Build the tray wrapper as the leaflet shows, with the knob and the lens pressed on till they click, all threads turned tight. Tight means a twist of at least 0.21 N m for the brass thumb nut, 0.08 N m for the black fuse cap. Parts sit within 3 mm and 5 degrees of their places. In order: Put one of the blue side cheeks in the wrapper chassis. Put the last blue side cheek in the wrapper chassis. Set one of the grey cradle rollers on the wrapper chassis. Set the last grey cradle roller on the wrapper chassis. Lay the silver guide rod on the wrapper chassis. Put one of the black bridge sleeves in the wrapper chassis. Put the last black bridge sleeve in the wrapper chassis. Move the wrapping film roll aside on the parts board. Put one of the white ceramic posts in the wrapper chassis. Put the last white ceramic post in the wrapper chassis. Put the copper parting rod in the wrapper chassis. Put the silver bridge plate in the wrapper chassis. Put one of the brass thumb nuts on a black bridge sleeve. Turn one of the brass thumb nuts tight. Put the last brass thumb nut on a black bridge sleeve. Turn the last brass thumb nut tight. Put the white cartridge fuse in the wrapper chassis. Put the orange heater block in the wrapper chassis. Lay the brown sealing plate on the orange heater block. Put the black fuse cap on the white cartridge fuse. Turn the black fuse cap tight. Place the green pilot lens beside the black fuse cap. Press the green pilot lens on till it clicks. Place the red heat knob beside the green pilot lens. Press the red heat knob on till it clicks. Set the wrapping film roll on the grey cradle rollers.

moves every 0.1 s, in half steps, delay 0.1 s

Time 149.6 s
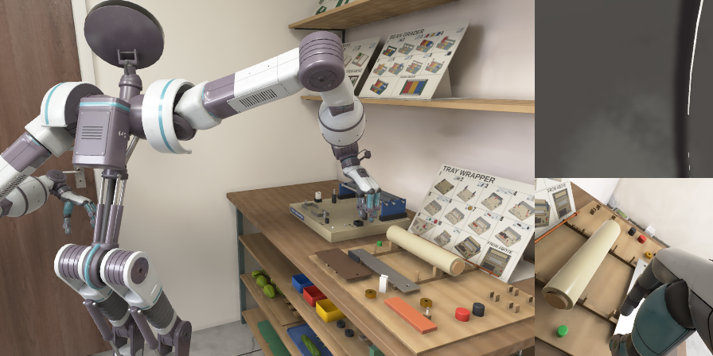C514 R582610557500600499530499405015t521533653i523583655m509554593e534486505 L306637620517589457402520503093t521499653i530385654m506385654e249598541

R502512382498544502500
R498516384498544502500
R496516384500544500500e481486477
R494516384500544500500e481492473
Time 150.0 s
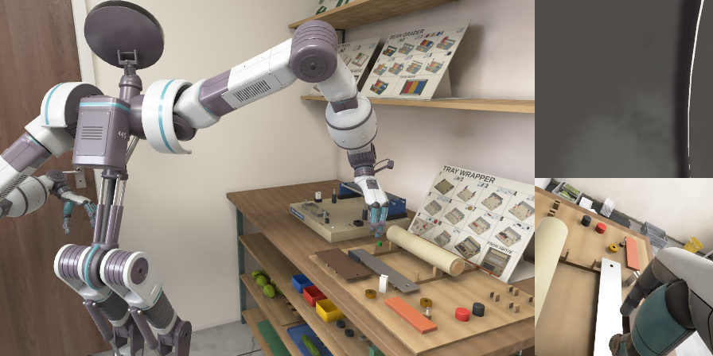C514 R582613531500600500496500400015t521533653i523583655m509554593e529480501 L306637620517589457402520503093t521499653i530385654m506385654e249598541

R492514381498544500500e483494477
R486518385498544502500e485496481
R484518391500544502500e487498481
R485518403500538500500e489502481
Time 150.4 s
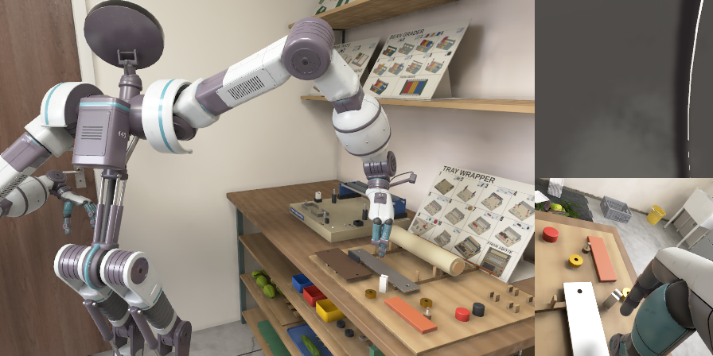C514 R579617506500600500463500407015t521533653i523583655m509554593e525479495 L306637620517589457402520503093t521499653i530385654m506385654e249598541

R484518421498530500500
R487518447498520500500
R492512470500512500500
R497508488
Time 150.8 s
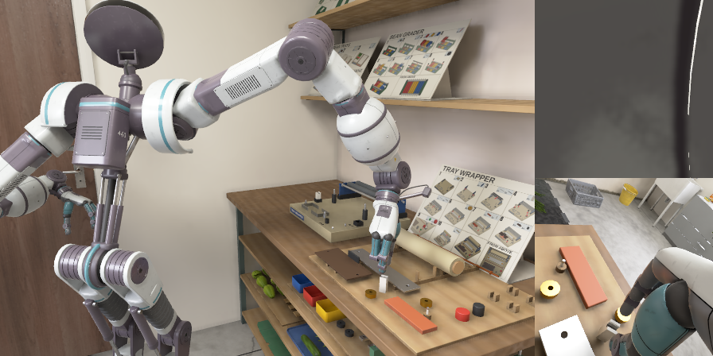C514 R576621491500600500445500416015t521533653i523583655m509554593e523480492 L306637620517589457402520503093t521499653i530385654m506385654e249598541

R500504496
hold
hold
hold
R500504500
